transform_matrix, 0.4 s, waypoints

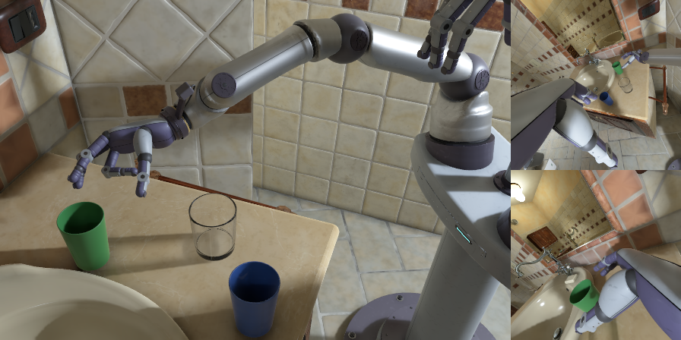R 835 7 1014, 44 84 -33, 89 -46 1, 100, tips 17 -7 137, 28 110 138, 6 110 138, -11 31 88. L 347 183 1297, 0 0 -100, -99 -14 0, 106, tips 17 12 136, 28 -115 137, 5 -116 138, -18 -116 134. Camera 762 684 1592, -20 -73 -65, -97 25 1
right matrix: 0.145 0.888 0.435 0.835 0.299 -0.459 0.837 0.007 0.943 0.009 -0.333 1.014; gripper: 0.100; thumb: 0.017 -0.007 0.137; index: 0.028 0.110 0.138; middle: 0.006 0.110 0.138; ring: -0.011 0.031 0.088
left matrix: 0.137 -0.991 0.001 0.347 -0.991 -0.137 0.000 0.183 0.000 -0.001 -1.000 1.297; gripper: 0.106; thumb: 0.017 0.012 0.136; index: 0.028 -0.115 0.137; middle: 0.005 -0.116 0.138; ring: -0.018 -0.116 0.134

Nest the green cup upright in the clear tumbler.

right matrix: 0.132 0.865 0.484 0.850 0.224 -0.501 0.836 0.001 0.966 -0.002 -0.260 1.012; middle: 0.005 0.109 0.138
left matrix: 0.137 -0.991 0.000 0.347 -0.991 -0.137 0.000 0.183 0.000 0.000 -1.000 1.297
